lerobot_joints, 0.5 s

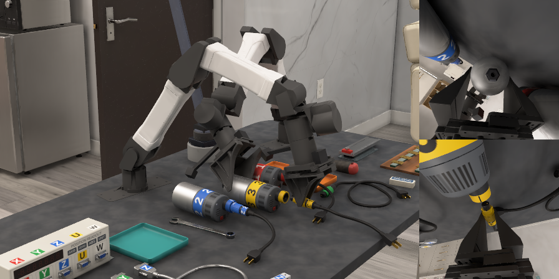R joints 21 34 78 51 93 17, 481 -132 46, 31 6 -95, -7 100 4, 21. L joints 73 34 93 18 135 74, 302 -166 33, 80 -17 -58, -8 92 -38, 69. Camera 1443 -1304 661, -70 65 -30, 68 74 -1
{"right_j1.pos": 21.2, "right_j2.pos": 33.7, "right_j3.pos": 77.6, "right_j4.pos": 50.6, "right_j5.pos": 93.0, "right_j6.pos": 17.2, "right_grip.pos": 28, "left_j1.pos": 72.6, "left_j2.pos": 34.1, "left_j3.pos": 93.0, "left_j4.pos": 18.0, "left_j5.pos": 135.4, "left_j6.pos": 73.7, "left_grip.pos": 92}

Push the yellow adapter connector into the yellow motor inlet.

{"right_j1.pos": 21.2, "right_j2.pos": 33.6, "right_j3.pos": 77.6, "right_j4.pos": 50.5, "right_j5.pos": 93.2, "right_j6.pos": 17.2, "right_grip.pos": 14, "left_j1.pos": 72.7, "left_j2.pos": 34.2, "left_j3.pos": 92.9, "left_j4.pos": 18.3, "left_j5.pos": 135.5, "left_j6.pos": 73.7, "left_grip.pos": 74}
